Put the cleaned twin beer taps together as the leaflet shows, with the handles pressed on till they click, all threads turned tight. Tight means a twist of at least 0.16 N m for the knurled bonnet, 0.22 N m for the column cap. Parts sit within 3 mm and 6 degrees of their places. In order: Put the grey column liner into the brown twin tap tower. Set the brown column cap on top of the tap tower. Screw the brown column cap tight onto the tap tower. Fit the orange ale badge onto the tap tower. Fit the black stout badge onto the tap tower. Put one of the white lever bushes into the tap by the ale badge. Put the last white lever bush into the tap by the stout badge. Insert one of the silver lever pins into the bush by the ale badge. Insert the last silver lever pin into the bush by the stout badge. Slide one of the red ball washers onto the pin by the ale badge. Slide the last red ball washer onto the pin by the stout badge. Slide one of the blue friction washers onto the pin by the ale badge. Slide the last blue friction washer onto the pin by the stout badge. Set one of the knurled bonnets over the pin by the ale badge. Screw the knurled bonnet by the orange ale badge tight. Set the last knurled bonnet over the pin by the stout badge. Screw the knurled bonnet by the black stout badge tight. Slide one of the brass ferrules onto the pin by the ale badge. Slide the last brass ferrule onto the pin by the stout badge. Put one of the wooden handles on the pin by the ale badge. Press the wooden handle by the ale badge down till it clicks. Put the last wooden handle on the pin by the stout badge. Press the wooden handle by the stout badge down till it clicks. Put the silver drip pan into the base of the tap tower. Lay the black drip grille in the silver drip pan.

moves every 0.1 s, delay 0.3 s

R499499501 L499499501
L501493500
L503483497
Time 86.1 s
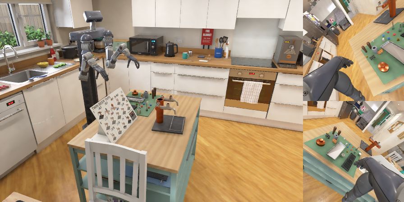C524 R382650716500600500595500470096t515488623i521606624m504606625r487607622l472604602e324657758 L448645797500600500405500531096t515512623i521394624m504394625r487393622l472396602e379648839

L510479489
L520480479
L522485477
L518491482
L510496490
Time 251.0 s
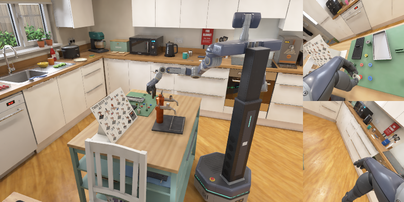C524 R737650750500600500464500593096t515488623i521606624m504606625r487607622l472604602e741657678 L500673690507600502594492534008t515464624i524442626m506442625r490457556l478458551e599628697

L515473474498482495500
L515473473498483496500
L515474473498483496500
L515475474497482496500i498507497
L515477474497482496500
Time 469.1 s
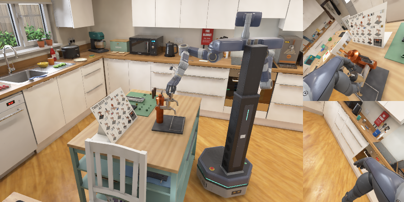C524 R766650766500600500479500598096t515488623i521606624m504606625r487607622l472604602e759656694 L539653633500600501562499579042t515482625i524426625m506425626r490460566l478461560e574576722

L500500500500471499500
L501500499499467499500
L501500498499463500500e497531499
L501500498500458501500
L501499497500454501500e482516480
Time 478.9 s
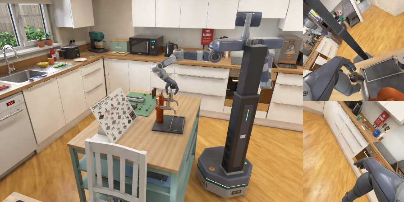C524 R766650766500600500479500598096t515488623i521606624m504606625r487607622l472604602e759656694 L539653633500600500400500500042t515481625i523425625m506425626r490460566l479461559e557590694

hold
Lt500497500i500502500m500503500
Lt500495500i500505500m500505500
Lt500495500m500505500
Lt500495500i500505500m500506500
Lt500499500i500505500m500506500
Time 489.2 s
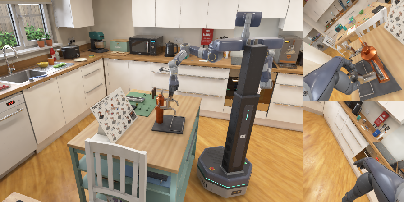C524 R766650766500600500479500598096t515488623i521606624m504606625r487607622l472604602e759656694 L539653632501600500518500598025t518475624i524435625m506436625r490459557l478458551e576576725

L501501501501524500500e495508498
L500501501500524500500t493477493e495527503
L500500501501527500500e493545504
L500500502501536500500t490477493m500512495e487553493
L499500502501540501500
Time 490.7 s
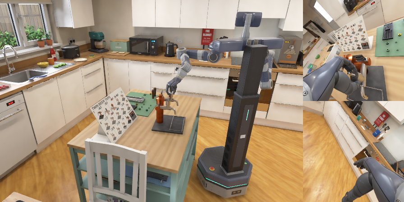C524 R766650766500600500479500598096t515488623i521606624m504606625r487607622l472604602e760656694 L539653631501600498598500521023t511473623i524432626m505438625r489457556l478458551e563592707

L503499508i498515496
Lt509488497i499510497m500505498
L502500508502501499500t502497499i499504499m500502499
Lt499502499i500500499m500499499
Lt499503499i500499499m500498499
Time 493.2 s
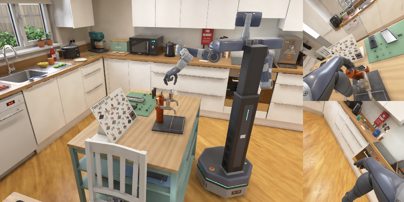C524 R766650766500600500479500598096t515488623i521606624m504606625r487607622l472604602e760656694 L537628639500600499600500503043t514482624i524424625m507424626r490460566l479461560e567579713

L485477545e532497531
L485481547e533501529
L485484548
L485486549501499500500
L485487550
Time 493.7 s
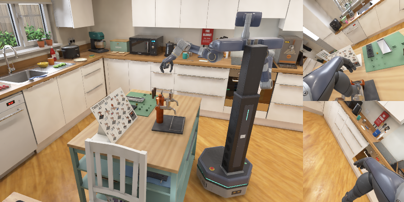C524 R766650766500600500479500598096t515488623i521606624m504606625r487607622l472604602e760656694 L529612663500600499600500503043t514482624i524424625m507424626r490460566l479461560e583577731

L485488550500500500500e525505514
L484489549
L484490549
L485492550
L484494550e510502504
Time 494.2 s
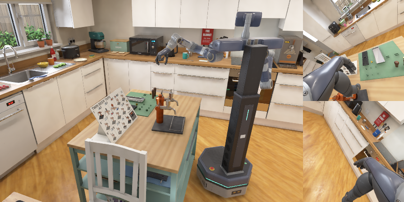C524 R766650766500600500479500598096t515488623i521606624m504606625r487607622l472604602e760656694 L519604694500600499600500504043t514482624i524424625m507424626r490460566l479461560e597581740

Re499500502 L484496550
L484497551501499500500
L484501551
L484505550
L484507549
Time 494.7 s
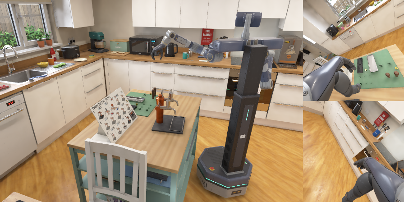C524 R766650766500600500479500598096t515488623i521606624m504606625r487607622l472604602e759656694 L511601720500600499600500504043t514482624i524424625m507424626r490460566l479461560e602583742

L485513547e494503497
L486521544
L489530538
L491536530
L493535521
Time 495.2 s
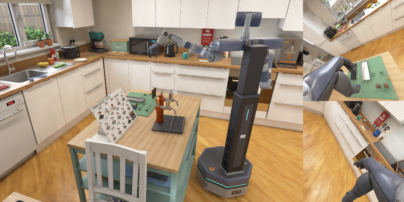C524 R766650766500600500479500598096t515488623i521606624m504606625r487607622l472604602e759656694 L502606748501600500600499504043t514482624i524424625m507424626r490460566l479461560e598586740

L495532513
L497531508
L499531507e500513499
L499531506
L499531505
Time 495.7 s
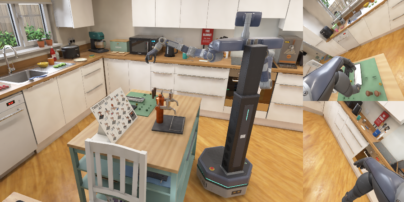C524 R766650766500600500479500598096t515488623i521606624m504606625r487607622l472604602e759656694 L497625762500600500600500504043t514482624i524424625m507424626r490460566l479461560e595595738

L499532502
L500532501
L500532500
L500532500
L500532499
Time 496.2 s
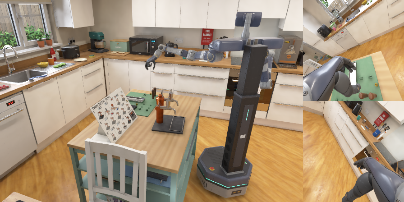C524 R766650766500600500479500598096t515488623i521606624m504606625r487607622l472604602e759657694 L496643765500600500600500504043t514482624i524424625m507424626r490460566l479461560e595603737

L501531499e499512496
L501527499e499509496
L501521499
L501511499
hold
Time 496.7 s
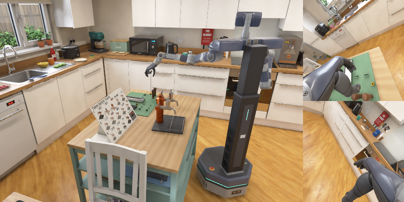C524 R766650766500600500479500598096t515488623i521606624m504606625r487607622l472604602e759657694 L496661766501600500600499504043t514482624i524424625m507424626r490460566l479461560e594611734

hold
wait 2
L500498498
hold
L500498498
hold
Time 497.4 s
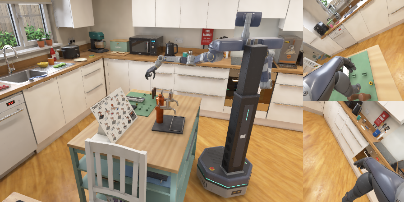C524 R766650766500600500479500598096t515488623i521606624m504606625r487607622l472604602e759657694 L496666766500600500600500504043t514482624i524424625m507424626r490460566l479461560e594612734

hold
hold
R500501499 L501501499
R500506499e501507501 L501506499e500506500
R501513499e502514501 L501513499e499514500
R501519499e501519500 L500518499e499519500
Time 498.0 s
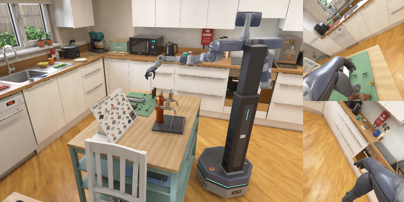C524 R766650766500600500479500598096t515488623i521606624m504606625r487607622l472604602e759657694 L496665765500600500600500504043t514482624i524424625m507424626r490460566l479461560e594612733

R501524499e497522499 L500523499e499521499
R500526499e495523499 L501525499e499523499
R500522499e499521500 L501522499e499522499
R500520499e500520500 L500520499e499521499
R501519499e502519501 L501518499e499519500
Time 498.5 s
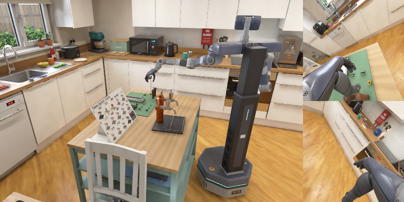C524 R766661766500600500479500598096t515488623i521606624m504606625r487607622l472604602e757667694 L496677765500600500600500504043t514482624i524424625m507424626r490460566l479461560e594623733

R501520499e500520501 L501519499e500520500
R501520499e500520501 L501519499e499520500
R500519499e502519500 L500519499e499520500
R500519499e502519500 L500518499e499520500
R500519499e501520501 L501518499e500520500
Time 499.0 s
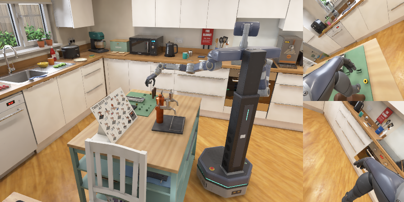C524 R766672766500600500479500598096t515488623i521606624m504606625r487607622l472604602e757679694 L496687765500600500600500504043t514482624i524424625m507424626r490460566l479461560e594634733

R501519499e501520501 L501519499e500520500
R501518499e503519501 L501518499e500519500
R500514499e508517502 L500513499e500517501
R500507499e507510502 L500505499e500510501
Re502502501 L501500499
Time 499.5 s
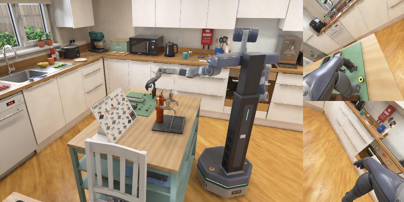C524 R766683766500600500479500598096t515488623i521606624m504606625r487607622l472604602e758690694 L496698765500600500600500504043t514482624i524424625m507424626r490460566l479461560e594645733

hold
hold
hold
L500501499m500502499
L500507499t501496500i500505500m500505499
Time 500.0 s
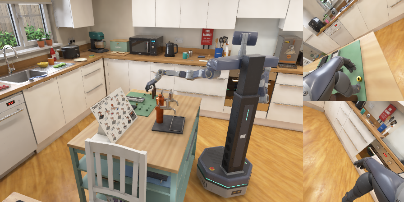C524 R766685766500600500479500598096t515488623i521606624m504606625r487607622l472604602e759692694 L496701765500600500600500504043t514482624i524424625m507424626r490460566l479461560e594648734

L500514498499500501500m500505500
L500516498
L500514499t500499500i500501500m500501500
L500508499t501491499i500504499m500504499r500499498l500500498
Lt500499500i500501500m500501500r500499500l500500499
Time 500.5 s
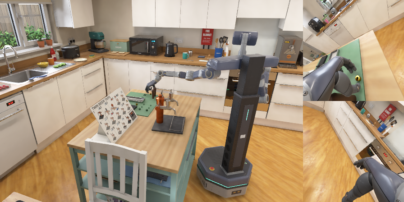C524 R766685766500600500479500598096t515488623i521606624m504606625r487607622l472604602e759692694 L496705765500600499600500504036t515479624i524428625m506428625r490460566l479461560e593650732

Lt500492499i500505499m500504499r500500498l500500498
Lt499503501i500498501m500498501r500500501l500500501
Lt500499501i500502501m500503501
Lt500499501i500503501m500504501
L501500499t500496500i500505500
Lt500495500i500507499m500506499
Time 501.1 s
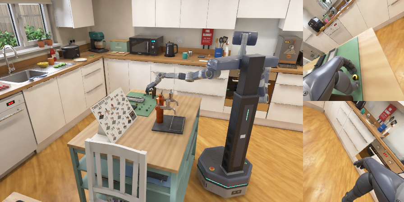C524 R766685766500600500479500598096t515488623i521606624m504606625r487607622l472604602e759692694 L496708765500600499600501504028t515474624i524431625m506431625r490460565l478461559e593651732

Lt500495500i500507500m500506500
Lm500506500
Lt500495500i500505500m500505500
Lt500494500i500507500m500506500
Lt500493500m500506500
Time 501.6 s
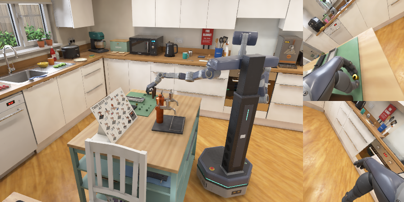C524 R766686766500600500479500598096t515488623i521606624m504606625r487607622l472604602e759692694 L496708765500600499600500504017t515471625i524439626m506439626r490460566l478461560e593651732

Lt500496499i500502499m500501499
L500501499t501491497i499502498m500502498r500500499l501500499
Lt501486496i499504498m499504497r500500497l501500497
Lt502484495i498506498m499506497
Lr500500497
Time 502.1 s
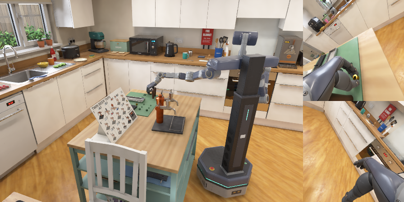C524 R766686766500600500479500598096t515488623i521606624m504606625r487607622l472604602e759692694 L496708765500600499600500504012t515471626i524444626m507443626r490460566l478461560e593651732

Li498507498r500500497l501500497
L500499499t501486496i499508497
L500496499r500500497
L500487498r500499497l500500498
L498475495501499500500
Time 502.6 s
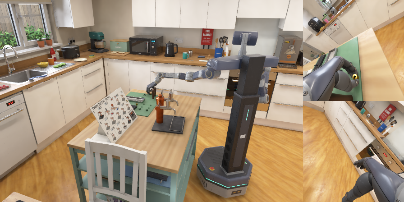C524 R766686766500600500479500598096t515488623i521606624m504606625r487607622l472604602e759692694 L496708765500600499600500504010t515468625i524443626m506444625r490460562l479461556e593651732

L493466485501497500500
L487463473500496500500r500499498l500499498
L481466464500495500500e490484500
L479472459500494500500e485485497
L478475457500494500500r500499499l500499499e482488493
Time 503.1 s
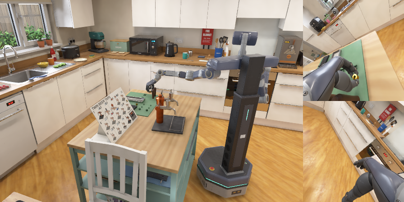C524 R766686766500600500479500598096t515488623i521606624m504606625r487607622l472604602e759692694 L493697761499600500600501507010t515468625i525444626m506444625r490459558l479461553e593646733

L477475457499494500500e480487490
L478476456499493500500e478485489
L479476456500493500500e478486487
L481475456500493500500
L484475455500493500500
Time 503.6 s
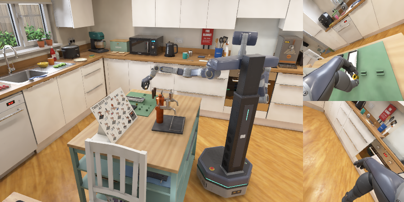C524 R766685766500600500479500598096t515488623i521606624m504606625r487607622l472604602e759692694 L481681738500600499598500519010t515468625i525444626m506444625r490458556l478459551e583638729

L489476453500493500500
L495476451500492500500
L502477451500492501500e495491496
L507479451500492501500
L512481451500491500500
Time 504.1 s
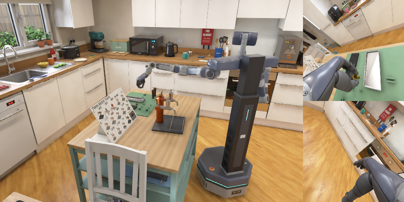C524 R766685766500600500479500598096t515488623i521606624m504606625r487607622l472604602e760692694 L473669713500600499595500532010t515468625i525444626m506444625r490458556l478459551e574632722

L515481451500491500500
L518482452500491500500e497494498
L520483452500491500500e497492498
L523484453499492499500e497495497
L526485454499492499500e497495497
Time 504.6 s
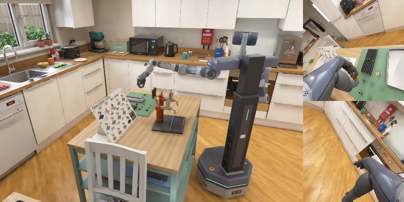C524 R766685766500600500479500598096t515488623i521606624m504606625r487607622l472604602e759692694 L478658686499600500588501547010t515468625i525444626m506444625r490458556l478459551e572629721

L526485455500491500500e496493496
L527486455500491500500
L527486454500492500500
L527486454500492500500
L526486455500491500500e490490487
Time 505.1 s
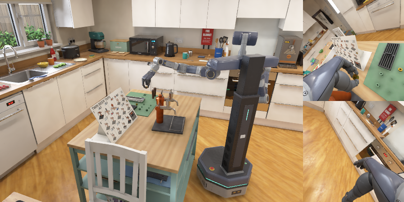C524 R766686766500600500479500598096t515488623i521606624m504606625r487607622l472604602e760692694 L491649660500600500579500562010t515468625i525444626m506444625r490458556l478459551e570625719

L526486455499491499500t502487496i497508497r499499499l500499500e489489484
L527486455499492499500e488489481
L527486454500492500500e489489481
L527486454500491500500e488487477
L527486455500491500500
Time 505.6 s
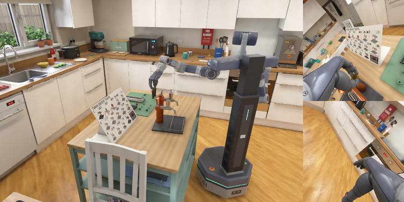C524 R766685766500600500479500598096t515488623i521606624m504606625r487607622l472604602e759692694 L506642636500600499568500574010t515468625i524443626m506444625r490457556l478459551e565621711

L527486455500491500500
L527486455500492500500
L526487455499492500500
L524491459499492500500e493491472
L516501472500495500500e496495482
